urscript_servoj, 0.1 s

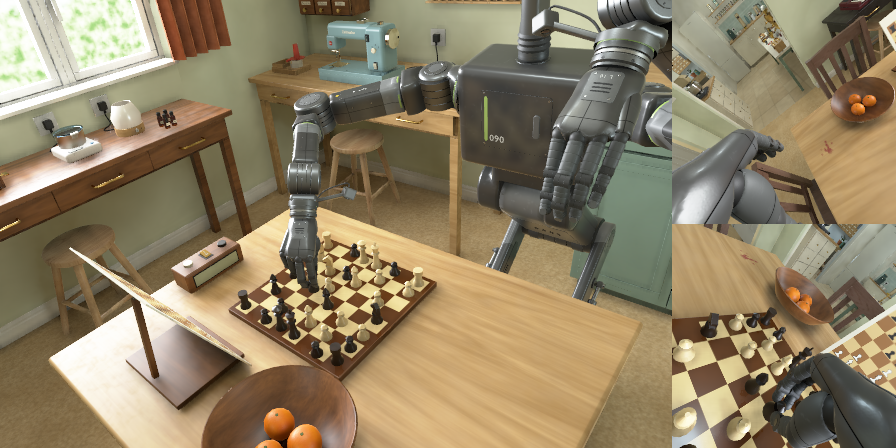R joints 77 60 -82 102 70 -48 16, 534 -245 818, 0 0 -100, 86 50 0, 9, tips 15 35 124, 24 59 125, 6 59 125, -10 40 59, -21 40 53. L joints 106 45 -52 93 71 -108 39, 520 261 1180, 0 0 -100, -100 0 0, 96, tips 15 12 123, 21 -106 124, 4 -106 125, -13 -107 122, -28 -104 102. Torso joints 229. Base. Camera 1093 433 1496, -59 -61 -53, -66 74 -12
servoj([1.3513, 1.0411, -1.4352, 1.7732, 1.2177, -0.8347, 0.2730]) # right
rq_move(231) # right
set_thumb([0.015, 0.035, 0.124]) # right
set_index([0.024, 0.059, 0.125]) # right
set_middle([0.006, 0.059, 0.125]) # right
set_ring([-0.010, 0.040, 0.059]) # right
set_little([-0.021, 0.040, 0.053]) # right
servoj([1.8534, 0.7797, -0.9102, 1.6172, 1.2438, -1.8878, 0.6762]) # left
rq_move(0) # left
set_thumb([0.015, 0.012, 0.123]) # left
set_index([0.021, -0.106, 0.124]) # left
set_middle([0.004, -0.106, 0.125]) # left
set_ring([-0.013, -0.107, 0.122]) # left
set_little([-0.028, -0.104, 0.102]) # left
set_torso([0.229])
set_base([0.000, 0.000, 0.0000])

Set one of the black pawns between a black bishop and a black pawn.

servoj([1.3496, 1.0315, -1.4348, 1.7662, 1.2009, -0.8386, 0.2989]) # right
rq_move(255) # right
set_thumb([0.016, 0.045, 0.121]) # right
set_index([0.023, 0.054, 0.124]) # right
set_middle([0.006, 0.055, 0.123]) # right
set_ring([-0.010, 0.041, 0.057]) # right
set_little([-0.021, 0.040, 0.052]) # right
set_base([0.000, 0.000, -0.0001])
